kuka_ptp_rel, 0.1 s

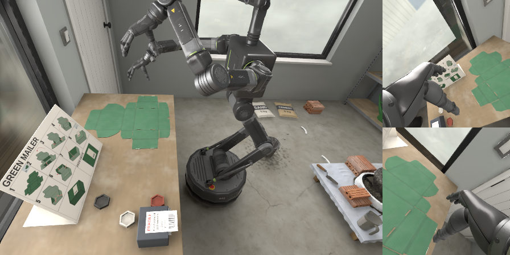R joints 74 38 -72 86 50 -68 44, 609 -179 977, 2 0 -100, 100 9 2, 96, tips 15 -12 123, 21 106 124, 4 106 125, -13 107 122, -28 104 102. L joints 105 36 -52 79 66 -108 33, 535 242 1316, 0 0 -100, -100 0 0, 96, tips 15 12 123, 21 -106 124, 4 -106 125, -13 -107 122, -28 -104 102. Torso joints 332. Base. Camera 448 1030 1624, -13 -74 -66, -99 10 9

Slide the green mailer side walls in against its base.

R: PTP_REL {A1 -0.46, A2 -0.10, A3 0.41, A4 -0.04, A5 -0.18, A6 -1.02, A7 0.62}
L: PTP_REL {A1 -0.11, A2 0.04, A3 -0.01, A4 0.10, A5 -0.01, A6 0.05, A7 0.05}
